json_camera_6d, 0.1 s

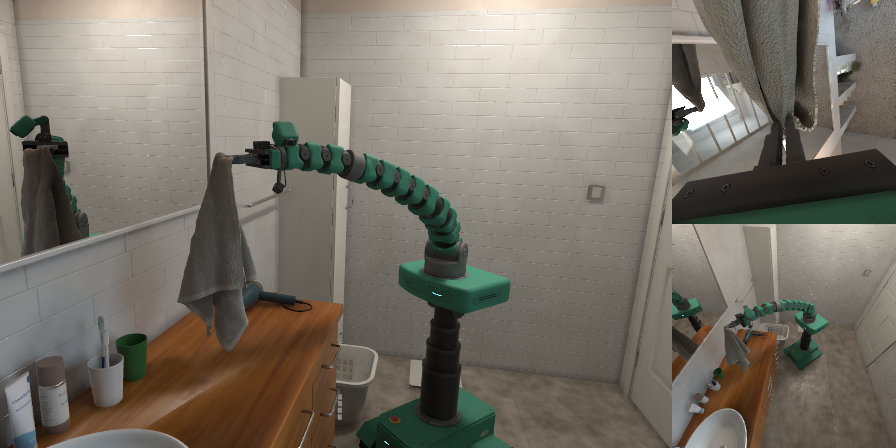R -273 -163 1110, -79 13 -60, 61 18 -77, 6. Camera 799, 3 -98 -20
{"arm": {"position": [-0.273, -0.163, 1.110], "rotation": [-0.007, 0.974, 0.228, 0.614, 0.185, -0.768], "gripper": 0.006}}

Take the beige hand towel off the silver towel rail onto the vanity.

{"arm": {"position": [-0.279, -0.138, 1.094], "rotation": [-0.018, 0.976, 0.216, 0.626, 0.179, -0.759], "gripper": 0.006}}
